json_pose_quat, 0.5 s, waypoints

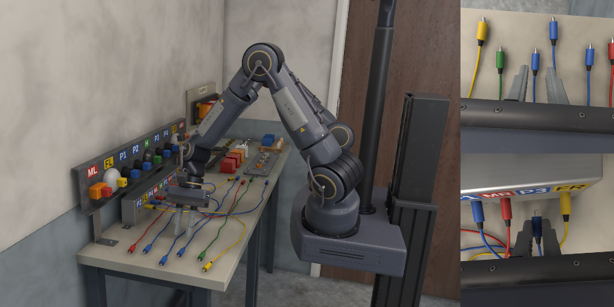R 596 -117 51, 41 -1 -91, 0 -100 1, 12. L 449 277 60, 1 41 -91, 100 -3 0, 24. Base. Camera 81 1189 571, 24 -93 -28, -96 -26 3
{"right": {"position": [0.596, -0.117, 0.051], "rotation": [0.003, 0.978, -0.002, 0.207], "gripper": 0.012}, "left": {"position": [0.449, 0.277, 0.060], "rotation": [0.145, -0.701, -0.682, -0.149], "gripper": 0.024}, "base": [0.000, 0.000, 0.000]}

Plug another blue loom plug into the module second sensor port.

{"right": {"position": [0.595, -0.118, 0.051], "gripper": 0.000}, "left": {"position": [0.447, 0.281, 0.058], "rotation": [0.146, -0.692, -0.692, -0.147]}}
